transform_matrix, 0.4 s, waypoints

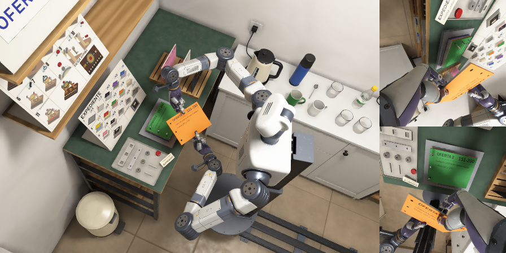R 441 -195 229, -69 61 -39, 29 -26 -92, 8, tips 14 35 124, 23 58 125, 6 58 125, -10 43 56, -22 42 51. L 349 -115 177, 44 -83 36, -28 25 93, 0, tips 15 -37 124, 25 -50 126, 6 -51 125, -10 -41 57, -21 -41 52. Camera 398 645 1703, -1 -46 -89, -98 -17 10
right matrix: 0.660 0.291 -0.692 0.441 0.751 -0.260 0.607 -0.195 -0.003 -0.921 -0.390 0.229; gripper: 0.008; thumb: 0.014 0.035 0.124; index: 0.023 0.058 0.125; middle: 0.006 0.058 0.125; ring: -0.010 0.043 0.056; little: -0.022 0.042 0.051
left matrix: 0.855 -0.280 0.436 0.349 0.504 0.253 -0.826 -0.115 0.121 0.926 0.357 0.177; gripper: 0.000; thumb: 0.015 -0.037 0.124; index: 0.025 -0.050 0.126; middle: 0.006 -0.051 0.125; ring: -0.010 -0.041 0.057; little: -0.021 -0.041 0.052

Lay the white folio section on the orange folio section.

right matrix: 0.660 0.291 -0.692 0.445 0.751 -0.260 0.607 -0.199 -0.003 -0.921 -0.390 0.231; gripper: 0.009; index: 0.024 0.059 0.125; middle: 0.005 0.059 0.125; ring: -0.010 0.041 0.063; little: -0.022 0.040 0.057
left matrix: 0.855 -0.282 0.435 0.349 0.504 0.254 -0.826 -0.115 0.122 0.925 0.360 0.178; thumb: 0.021 -0.080 0.098; index: 0.016 -0.027 0.113; middle: 0.004 -0.031 0.112; ring: -0.010 -0.044 0.055; little: -0.021 -0.042 0.051
